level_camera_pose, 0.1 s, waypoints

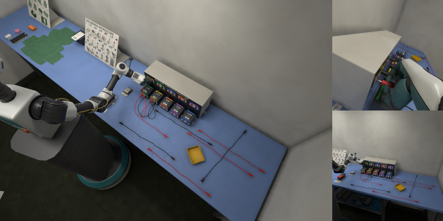R -177 1081 857, 41 90 14, 80 -28 -53, 1, tips 17 33 107, 19 54 109, 7 45 62, -10 43 56, -22 42 51. Base. Camera 1207, -2 87 49, 100 3 0
R456770464541590514580472447001t500500500i500500500m500500500r500500500l500500500 B500500500

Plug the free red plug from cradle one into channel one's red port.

R456770464541590514580472447000t500508494i502486489m500500501
